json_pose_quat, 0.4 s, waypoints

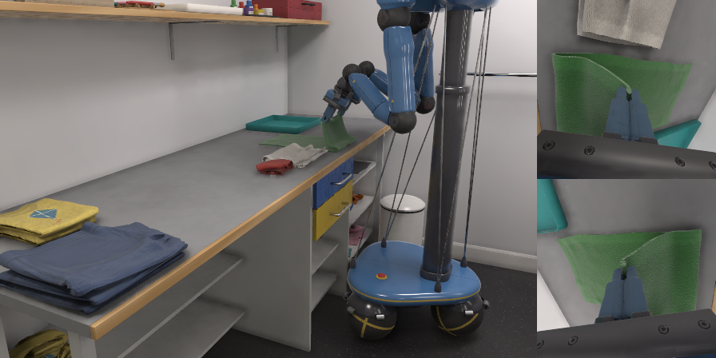R 368 -99 936, 49 0 -87, -87 0 -49, 4. L 367 112 935, 49 0 -87, 87 0 49, 4. Base. Camera -326 1975 1273, 44 -85 -29, -89 -46 -2
{"right": {"position": [0.368, -0.099, 0.936], "rotation": [0.178, -0.685, 0.684, -0.177], "gripper": 0.004}, "left": {"position": [0.367, 0.112, 0.935], "rotation": [0.179, 0.684, 0.685, 0.178], "gripper": 0.004}, "base": [0.000, 0.000, 0.000]}

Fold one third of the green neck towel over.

{"right": {"position": [0.402, -0.100, 0.907], "rotation": [0.130, -0.695, 0.695, -0.129], "gripper": 0.001}, "left": {"position": [0.402, 0.110, 0.906], "rotation": [0.131, 0.695, 0.695, 0.130], "gripper": 0.002}}
